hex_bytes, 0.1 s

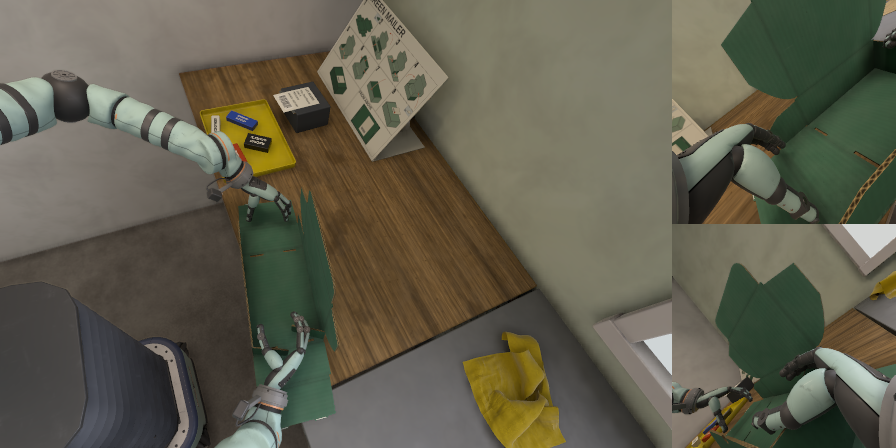R -17 706 183, -38 0 92, 92 -9 38, 56, tips 18 7 106, 18 74 106, 6 78 105. L -64 739 449, 8 96 -27, -99 5 -10, 76, tips 12 5 105, 18 -84 105, 3 -84 105. Base. Camera 1557, 12 85 51, 99 -14 0

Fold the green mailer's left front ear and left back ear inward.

8008008008008008003D28007F07FA80080080080080080084589481280F7DC7CE0F8800800800800800800800800800800800800
